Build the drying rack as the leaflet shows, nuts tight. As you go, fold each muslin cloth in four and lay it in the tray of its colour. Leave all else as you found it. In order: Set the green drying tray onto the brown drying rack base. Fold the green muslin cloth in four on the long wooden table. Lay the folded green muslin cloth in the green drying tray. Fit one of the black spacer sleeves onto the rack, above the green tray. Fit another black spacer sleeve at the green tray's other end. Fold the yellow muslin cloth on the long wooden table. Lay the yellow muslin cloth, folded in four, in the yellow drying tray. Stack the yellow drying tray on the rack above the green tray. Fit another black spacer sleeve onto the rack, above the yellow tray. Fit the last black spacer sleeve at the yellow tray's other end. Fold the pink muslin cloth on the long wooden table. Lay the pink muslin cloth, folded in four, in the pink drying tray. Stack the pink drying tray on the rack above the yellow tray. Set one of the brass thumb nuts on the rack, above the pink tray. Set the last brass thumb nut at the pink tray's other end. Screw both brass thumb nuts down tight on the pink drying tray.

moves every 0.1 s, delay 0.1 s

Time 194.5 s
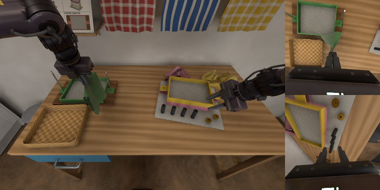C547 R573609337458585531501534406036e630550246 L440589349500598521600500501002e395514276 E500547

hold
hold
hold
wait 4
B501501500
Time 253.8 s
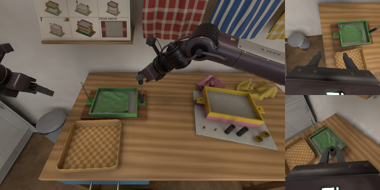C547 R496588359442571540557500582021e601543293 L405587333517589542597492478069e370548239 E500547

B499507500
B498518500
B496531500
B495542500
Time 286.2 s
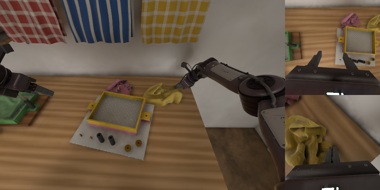C547 R555644402455584530556500583002e581560304 L405587333517589542597492478069e370549238 E500547

R501485495
R500483496
R500484496500500500500
R501486496
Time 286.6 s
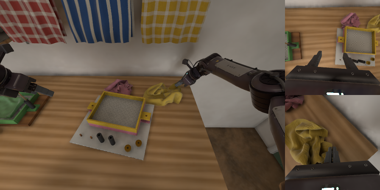C547 R555638401455584530556500583002e584555303 L405587333517589542597492478069e370549239 E500547

R500489496
R501491497
hold
hold
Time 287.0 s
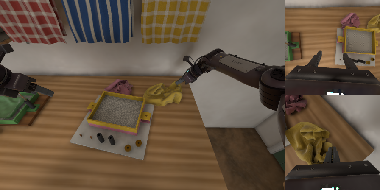C547 R555633400455584530556500583002e587551302 L405587333517589542597492478069e370549239 E500547

R500499498
hold
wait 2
R500493496500502501500
R500486493499504501500
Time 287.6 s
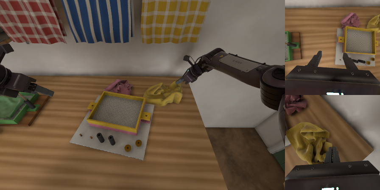C547 R555633400455584530556500583002e587551302 L405587333517589542597492478069e370549239 E500547

R500480490498506502500
R499475487497508503500
R499471486497510504500
R499468485497510504500
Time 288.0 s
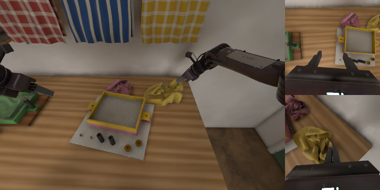C547 R555627397455583532562503579002e594546298 L405587333517589542597492478069e370549239 E500547

R499467484497510504500
R499467485497510504500
R498468485496510504500
R498469484496511505500
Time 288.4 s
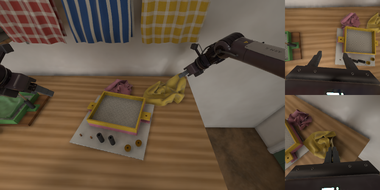C547 R554613391456582535573510568002e603540291 L405587333517589542597492478069e369549239 E500547

R498471482495512506500e511489487
R498473481494513507500e511492487
R497473481494513507500e511495487
R497474481494513507500
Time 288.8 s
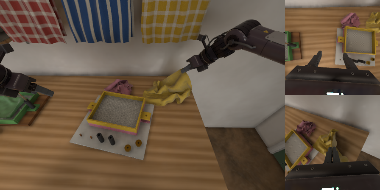C547 R553598383455581538583522550002e609536284 L405587333517589542597492478069e369548239 E500547

R497474482494514507500
R497474482494514508500
R497473481494513508500
R498473481494513507500
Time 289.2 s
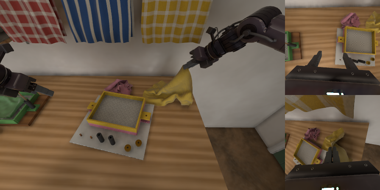C547 R551588376455580540588534532002e614534278 L405587333517589542597492478069e369548239 E500547

R497474481494513507500
R497474481494513508500
R497474481494514508500
R497473481494514507500
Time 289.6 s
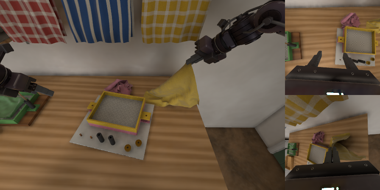C547 R550575367454578543588547508002e618533273 L405587333517589542597492478069e369548239 E500547

R498473481494513507500
R498474482494513508500
R497475482493513508500
R495476481493511509500e501493494
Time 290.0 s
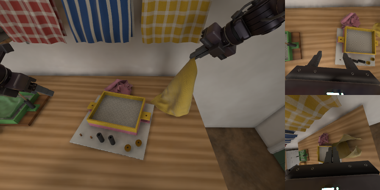C547 R549563360454577545581557485002e620532269 L405587333517589542597492478069e369548239 E500547

R495476481493511510500
R495477481492511510500
R495477481492511510500
R495476481493511510500
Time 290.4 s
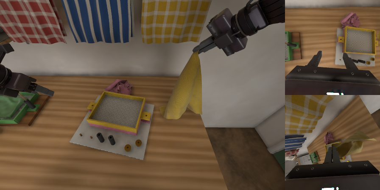C547 R546553352452575545568565465002e621530266 L405587333517589542597492478069e369548239 E500547

R495476481493510510500
R495477481492510510500
R495477481492511510500
R495476481493511510500e501493492
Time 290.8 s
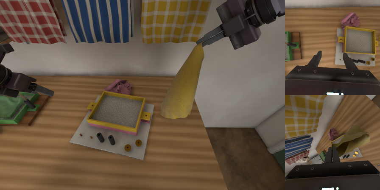C547 R544544345448573545553569450002e622530263 L405587333517589542597492478069e369548239 E500547

R495476482493511510500e501491490
R495477481493510510500e500493493
R495479483493510509500e500493493
R496480485493509508500e499491493
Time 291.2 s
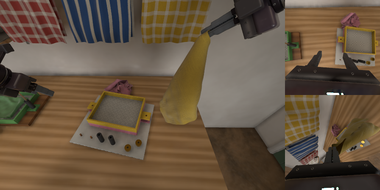C547 R541533336445569546530568433002e623527260 L405587333517589542597492478069e369548239 E500547

R497484487495507507500
R498489491497505505500
R499494495498503503500
hold
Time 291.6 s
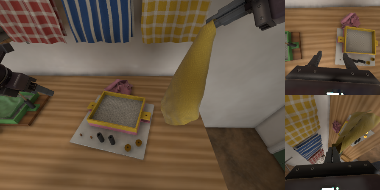C547 R540526332443567547516565426002e623524257 L405587333517589542597492478069e370548240 E500547

hold
hold
R501500498
hold
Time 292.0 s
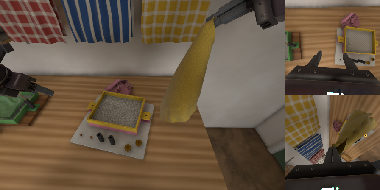C547 R540525331443567547514564425002e622524257 L405587333517589542597492478069e369548239 E500547

hold
hold
hold
hold
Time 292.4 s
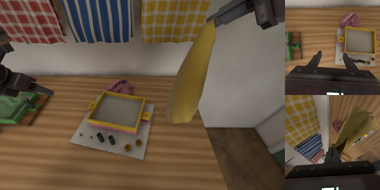C547 R540526331443567547514565425002e623524257 L405587333517589542597492478069e369548239 E500547

hold
hold
hold
hold
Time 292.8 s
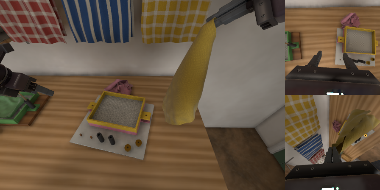C547 R540526331443567547514565425002e623524257 L405587333517589542597492478069e369548239 E500547

hold
hold
hold
hold
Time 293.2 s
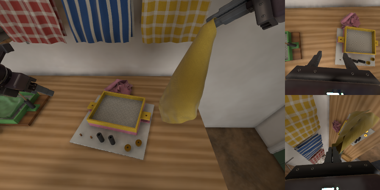C547 R540526331443567547514565425002e623524257 L405587333517589542597492478069e369548239 E500547

hold
hold
hold
hold
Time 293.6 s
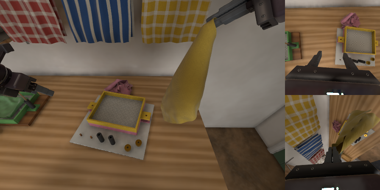C547 R540526331443567547514565425002e623524257 L405587333517589542597492478069e369548239 E500547

hold
hold
hold
hold
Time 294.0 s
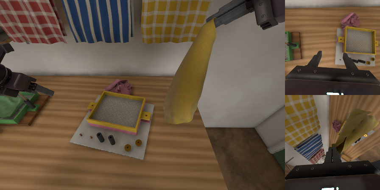C547 R540526331443567547514565425002e623524257 L405587333517589542597492478069e369548239 E500547

hold
hold
hold
hold
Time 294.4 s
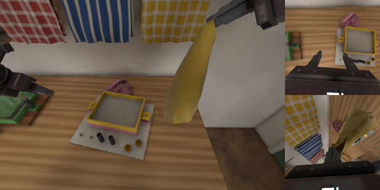C547 R540526331443567547514565425002e623524257 L405587333517589542597492478069e369548239 E500547

hold
hold
hold
hold
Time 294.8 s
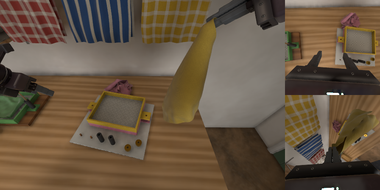C547 R540526331443567547514565425002e623524257 L405587333517589542597492478069e369548239 E500547

hold
hold
hold
hold
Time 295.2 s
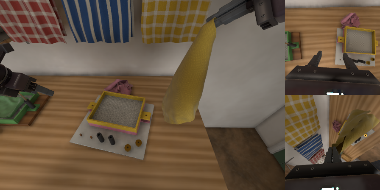C547 R540526331443567547514565425002e623524257 L405587333517589542597492478069e369548239 E500547

hold
hold
hold
R499498499 L504500498499498498500
R498498498 L507501497497496496497
